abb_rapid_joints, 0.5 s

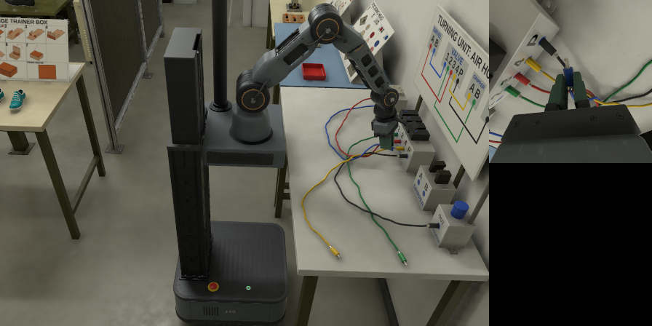R joints -1 35 107 -21 26 54, 551 -18 945, 24 -15 -96, -57 -82 -2, 13. Torso joints 568. Base. Camera 38 -1249 1843, 0 77 -63, 100 2 3
MoveAbsJ [-1.3,35.0,106.8,-21.1,25.6,54.4], vmax, fine, tool0;
g_MoveTo 13.5;
Set_torso [568.1];
Set_base [0.0,0.0,0.0];

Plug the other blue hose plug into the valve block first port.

MoveAbsJ [-12.8,35.1,106.7,-16.3,24.2,40.1], vmax, fine, tool0;
g_MoveTo 0.0;
Set_base [0.1,0.0,0.0];
